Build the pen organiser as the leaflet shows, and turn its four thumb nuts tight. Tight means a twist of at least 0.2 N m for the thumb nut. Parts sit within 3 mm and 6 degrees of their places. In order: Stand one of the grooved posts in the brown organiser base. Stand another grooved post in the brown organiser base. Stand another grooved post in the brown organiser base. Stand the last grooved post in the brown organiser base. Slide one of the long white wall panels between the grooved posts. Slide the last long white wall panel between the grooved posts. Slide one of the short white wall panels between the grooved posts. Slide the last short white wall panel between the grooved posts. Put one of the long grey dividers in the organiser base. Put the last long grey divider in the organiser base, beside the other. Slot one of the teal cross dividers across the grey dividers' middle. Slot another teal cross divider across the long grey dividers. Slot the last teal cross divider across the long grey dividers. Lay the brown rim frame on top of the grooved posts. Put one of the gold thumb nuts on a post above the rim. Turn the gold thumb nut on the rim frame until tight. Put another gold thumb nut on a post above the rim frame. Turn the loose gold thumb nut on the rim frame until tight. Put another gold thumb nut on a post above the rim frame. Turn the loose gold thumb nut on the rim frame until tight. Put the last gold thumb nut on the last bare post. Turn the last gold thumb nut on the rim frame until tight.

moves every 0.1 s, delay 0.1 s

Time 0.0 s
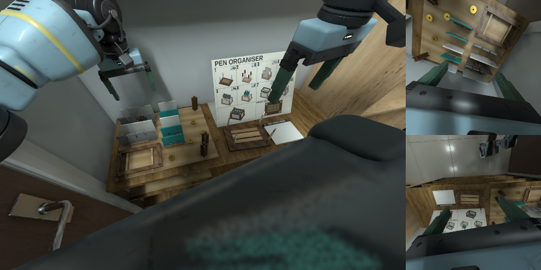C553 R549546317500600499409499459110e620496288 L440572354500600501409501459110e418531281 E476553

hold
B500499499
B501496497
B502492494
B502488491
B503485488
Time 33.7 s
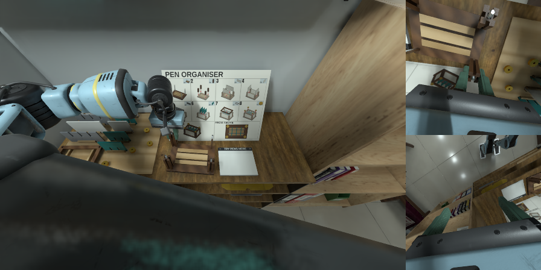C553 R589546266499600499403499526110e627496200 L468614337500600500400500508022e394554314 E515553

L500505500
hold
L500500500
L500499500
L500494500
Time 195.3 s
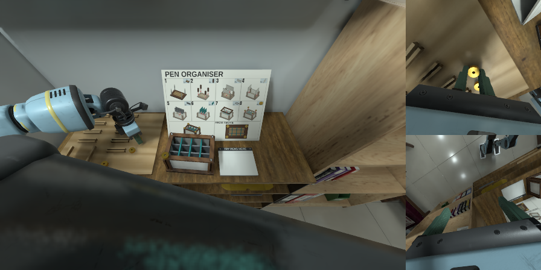C553 R589545266499600499403499526110e627496199 L427625342500600500562500422024e370555293 E515553

L529472488500486500500
L536473485500484500500
L539473484500483500500
L539474483499482500500
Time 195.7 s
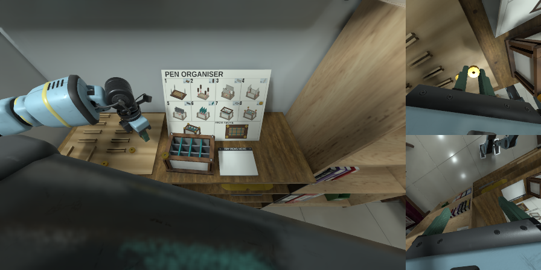C553 R589545266499600499403499526110e627496199 L440613336500600501578500437024e372554297 E515553

L539474483499482500500e522498522
L539475483500482500500e525498523
L540478483500482500500e529499524
L541482482500482500500e533500525
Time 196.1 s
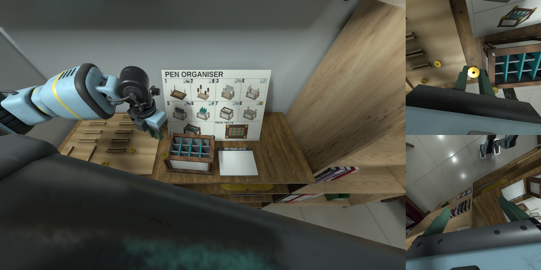C553 R589546266499600499403499526110e627496199 L458602329500600500592500461024e382554306 E515553

L542485482500482500500
L543490482500482500500
L544494481500482500500
L545497480500482500500
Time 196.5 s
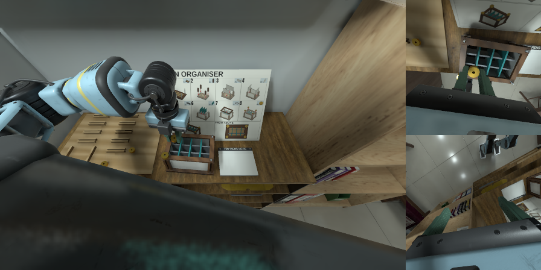C553 R589545266499600499403499526110e627496199 L476596321500600501599500487024e398554316 E515553

L545499480500482500500e546496516
L545500481500483499500e545489514
L542500482500484499500e544493510
L537501483500485500500e540500506
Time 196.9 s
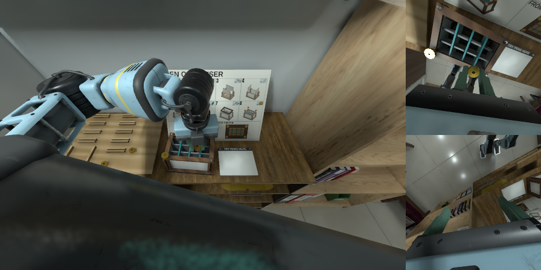C553 R589545266499600499403500526110e627495199 L496595312500600501599500514024e418553324 E515553

L524503489500490500500
L511506495500495499500
L503506498
L500503500
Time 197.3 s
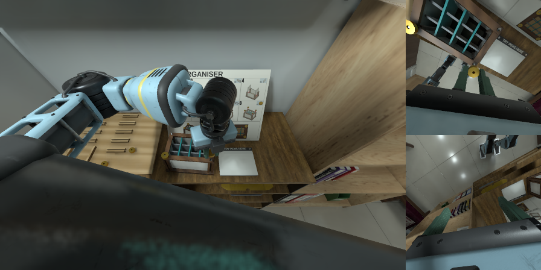C553 R589545266499600499403499526110e627496199 L505597308501600500596499527024e431553325 E515553

hold
hold
hold
hold
L500504500
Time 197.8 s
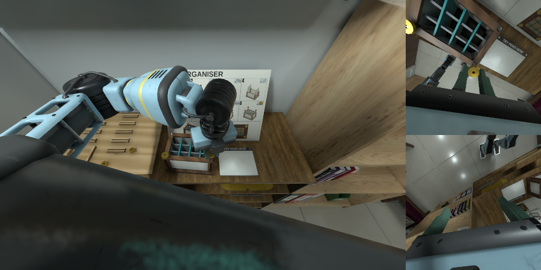C553 R589545266499600499403499526110e627496199 L505598308501600500596499526024e431554325 E515553

L501509499
L501511499
L501510499
L500508499
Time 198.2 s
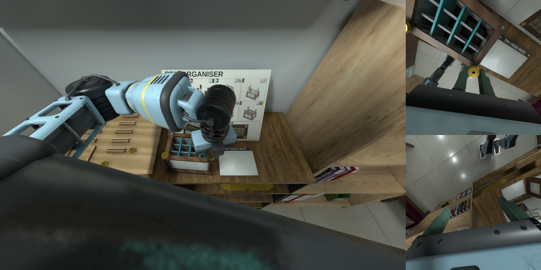C553 R589545266499600499403499526110e627496199 L506601308501600501596499526024e431556325 E515553

L500506500
hold
hold
hold
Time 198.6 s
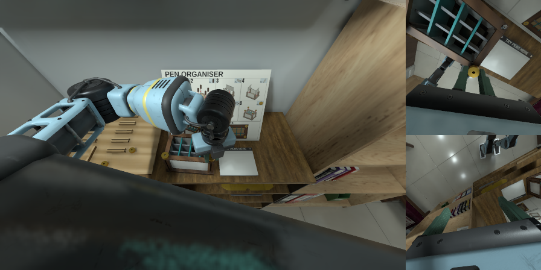C553 R589545266499600499403499526110e627496199 L506604307501600500596499526024e431557325 E515553

L500501500
L500503500
L500504500
L500504500500504500500
L500502500500522500500
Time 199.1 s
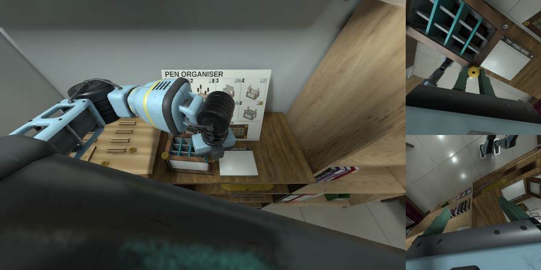C553 R589545266499600499403499526110e627496199 L506605308501600501597499526024e431558325 E515553

L500501500500541500500
L500499500500549500500
L501499500500551500500
L501499500500551500500
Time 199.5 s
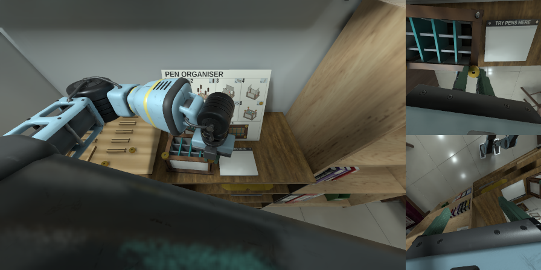C553 R589545266499600499403499526110e627496199 L505605308500600500594500466023e431557325 E515553

L501500500500551500500
L502500500500552500500e501491502
L502500499500552500500
L502500499500552500500
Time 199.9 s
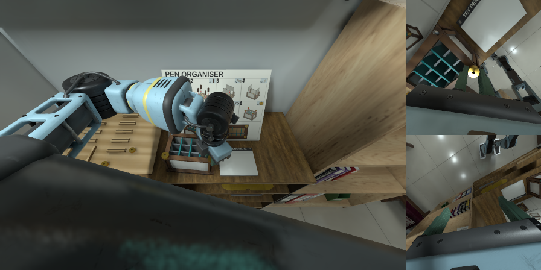C553 R589545266499600499403499526110e627496199 L505605308500600501542500409023e431554325 E515553

L502500499500552500500
L502500498500552499500
L503500498500551499500
L503500497500551500500
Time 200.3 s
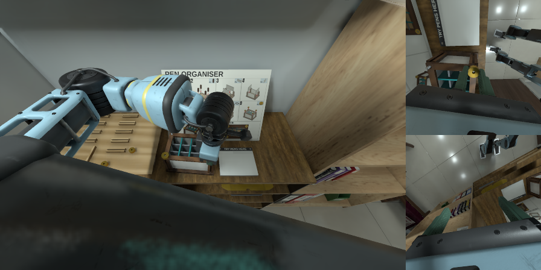C553 R589545266499600499403499526110e627496199 L505605308500600501466501406023e430551325 E515553

L502500497500552500500e502492501
L502500497499552500500
L502500496499552500500
L502500496499552500500
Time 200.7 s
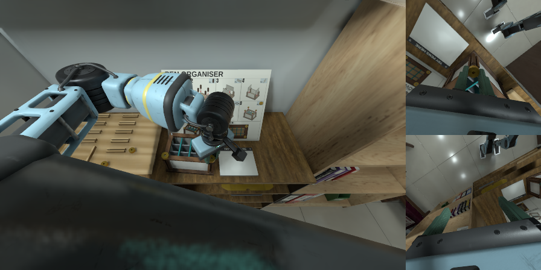C553 R589545266499600499403499526110e627496199 L505605308500600501410501457023e430549326 E515553

L501500496499552500500
L501500496499552500500
L500500496499552500500
L500500496499552500500
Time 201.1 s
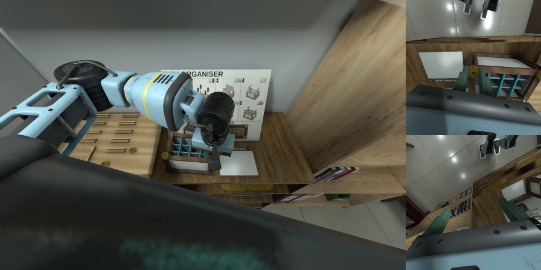C553 R589545266499600499403499526110e627496199 L506605308501600501406500534023e431547326 E515553

L499500496499552501500e501493500
L499500496499552501500
L499500497500550501500
L499500497500540501500
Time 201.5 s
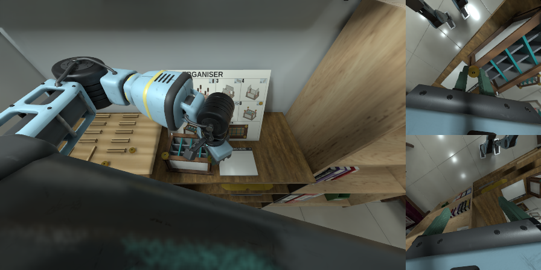C553 R589546266499600499403499526110e627496199 L506606308501600501457500590023e431546326 E515553

L498500498500529501512
hold
L499500498500498501500
L500500499500476500500
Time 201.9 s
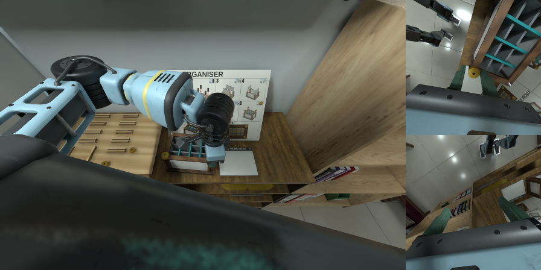C553 R589546266499600499403499526110e627496200 L506606308501600501490499599035e431545326 E515553

L500500500500456500500
L500499501500448500500
L500499501500447500500e500501500
L500500500500447500500
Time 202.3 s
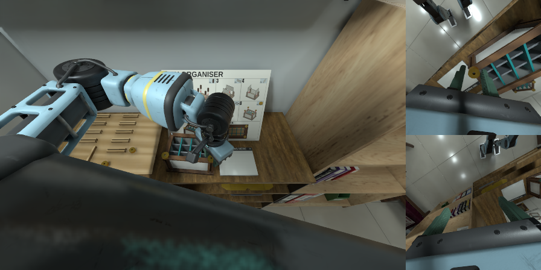C553 R589546266499600499403499526110e627496199 L506605308501600501432500573035e431547326 E515553

L500500500500447500500
L500500500500447500500
L500500500500447500500
L500500500500447500500e499502500
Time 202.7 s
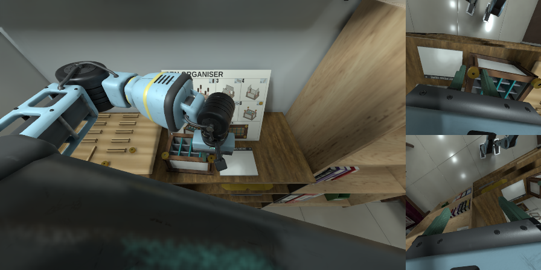C553 R589546266499600499403499526110e627496199 L506605308500600501400500501035e431548326 E515553

L500500500500447500500
L500500500500446500500
L500500500500447500500
L500499500500447500500
